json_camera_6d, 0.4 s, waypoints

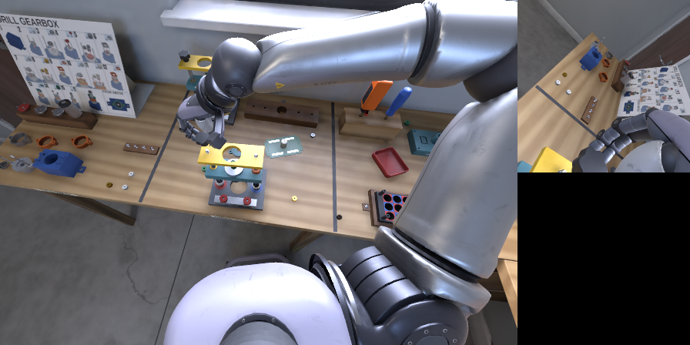R -121 -77 434, 0 45 89, -93 -32 17, 27, tips 13 18 104, 21 57 105, 5 58 105, -8 35 48. Base. Head -6 63. Camera 614, 0 -45 -89
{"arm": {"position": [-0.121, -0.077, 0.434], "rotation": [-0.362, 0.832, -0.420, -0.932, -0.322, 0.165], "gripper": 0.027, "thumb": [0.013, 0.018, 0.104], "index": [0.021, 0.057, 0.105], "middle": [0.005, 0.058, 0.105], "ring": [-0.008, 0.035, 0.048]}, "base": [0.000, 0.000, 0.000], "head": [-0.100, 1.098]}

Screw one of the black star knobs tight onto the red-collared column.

{"arm": {"position": [-0.121, -0.069, 0.445], "rotation": [-0.354, 0.835, -0.422, -0.935, -0.315, 0.160], "gripper": 0.012, "thumb": [0.014, 0.026, 0.103], "index": [0.020, 0.051, 0.104], "middle": [0.005, 0.056, 0.104], "ring": [-0.008, 0.036, 0.049]}, "base": [0.000, 0.000, 0.000], "head": [-0.099, 1.096]}
